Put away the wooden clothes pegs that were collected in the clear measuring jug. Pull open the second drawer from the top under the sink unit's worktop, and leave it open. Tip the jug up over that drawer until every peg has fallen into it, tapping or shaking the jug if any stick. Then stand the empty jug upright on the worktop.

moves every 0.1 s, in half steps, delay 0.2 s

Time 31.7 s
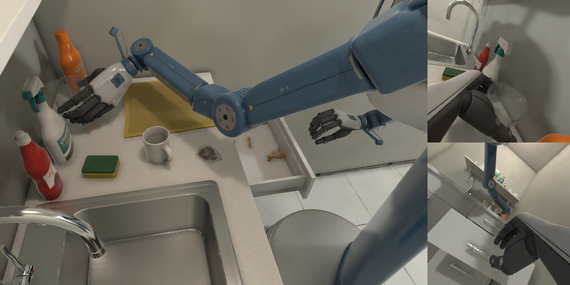C545 R619722484421560485441420489030t521541677i530592678m506592678r482593673l461595656e735619472 L386647451412547503504501600132t521510677i530357678m505357678r482356673l461357648e518618400

L549480504
L568476504
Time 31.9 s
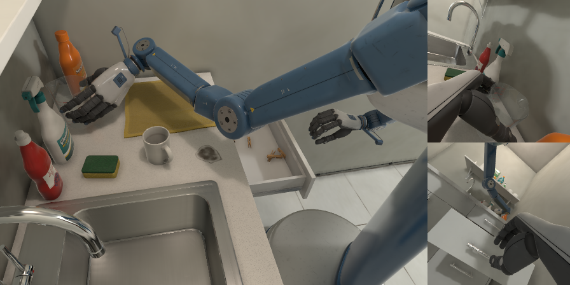C545 R619722484421560485441420489030t521541677i530592678m506592678r482593673l461595656e735619472 L389647452412547503504501600132t521510677i530357678m505357678r482356673l460357648e519620400

L586472507
L599468510e545534484
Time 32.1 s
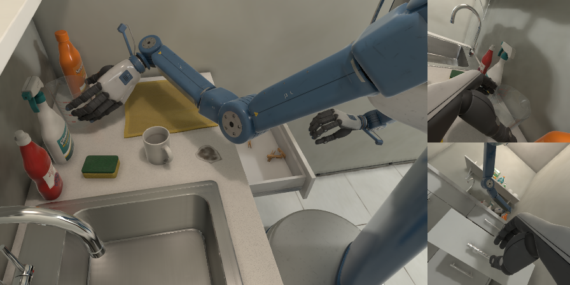C545 R619722484421560485441420489030t521541677i530592678m506592678r482593673l461595656e735619472 L394645452412547504504501600132t521510677i530357678m506357678r482356673l460357648e522623398

L604466512e538530480
L600468511e532526482
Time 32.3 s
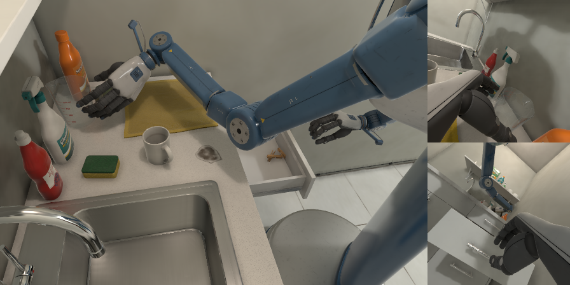C545 R619722484421560485441420489030t521541677i530592678m506592678r482593673l461595656e735619472 L404642453412547504505501600132t521510677i530357678m506357678r482356673l461357648e527627397

L593472509e526520484
L575476506e522514489
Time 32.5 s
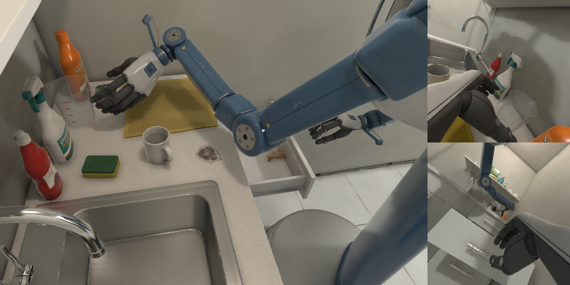C545 R619722484421560485441420489030t521541677i530592678m506592678r482593673l461595656e735619472 L415638455412547504505501600132t521510677i530357678m506357678r482356673l461357648e532630394

L556482504500500500500
L532488501
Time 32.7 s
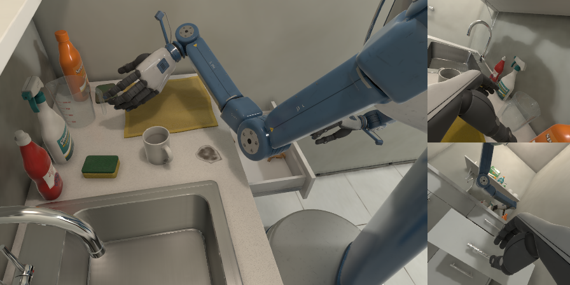C545 R619722484421560485441420489030t521541677i530592678m506592678r482593673l461595656e735619472 L425635456412547504504501600132t521510677i530357678m506357678r482356673l461357648e535633392

L515494500
hold
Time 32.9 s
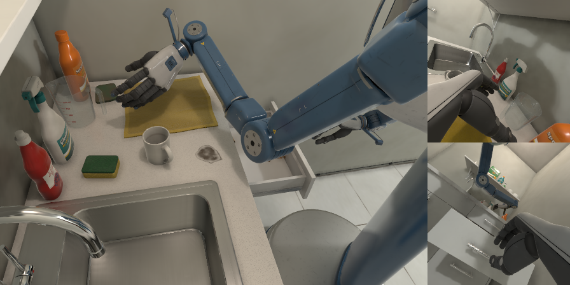C545 R619722484421560485441420489030t521541677i530592678m506592678r482593673l461595656e735619472 L430634457412547504505500600132t521510677i530357678m506357678r482356673l461357648e537634392

hold
hold
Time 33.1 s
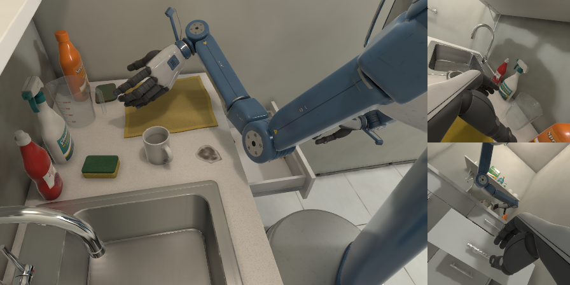C545 R619722484421560485441420489030t521541677i530592678m506592678r482593673l461595656e735619472 L431633457412547504505501600132t521510677i530357678m506357678r482356673l461357648e538635392

hold
hold
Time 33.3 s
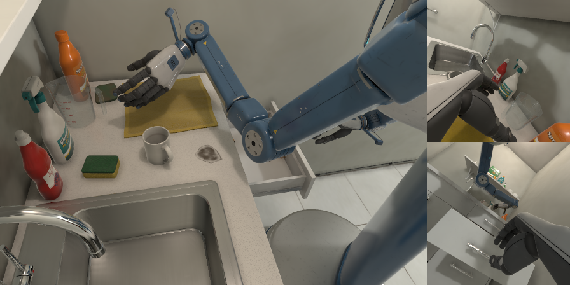C545 R619722484421560485441420489030t521541677i530592678m506592678r482593673l461595656e735619472 L430634457412547504504501600132t521510677i530357678m506357678r482356673l461357648e538635392

hold
hold
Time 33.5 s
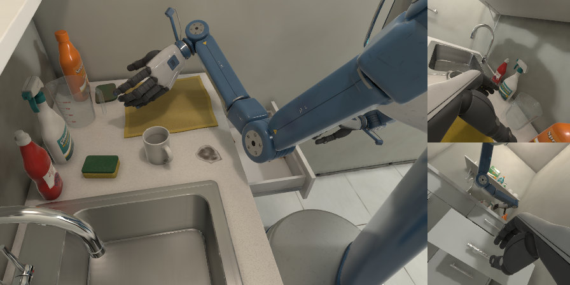C545 R619722484421560485441420489030t521541677i530592678m506592678r482593673l461595656e735619472 L430633457412547504504501600132t521510677i530357678m506357678r482356673l461357648e538635392

hold
hold
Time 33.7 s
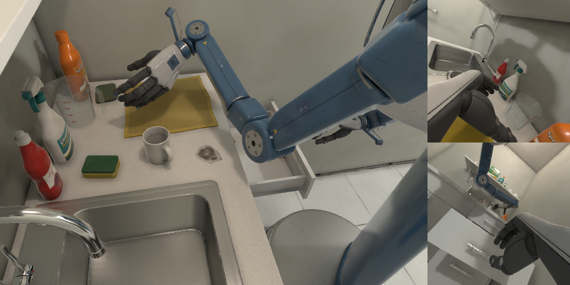C545 R619722484421560485441420489030t521541677i530592678m506592678r482593673l461595656e735619472 L430633457412547504504501600132t521510677i530357678m506357678r482356673l461357648e538635392

hold
hold
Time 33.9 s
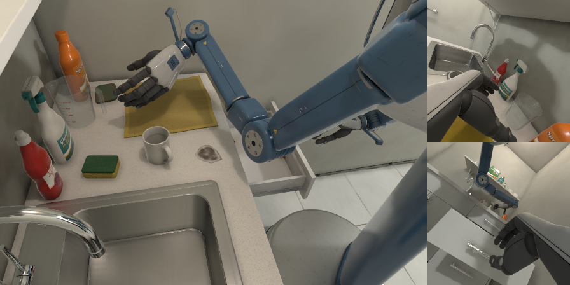C545 R619722484421560485441420489030t521541677i530592678m506592678r482593673l461595656e735619472 L430633457412547504504501600132t521510677i530357678m506357678r482356673l461357648e538635392

done
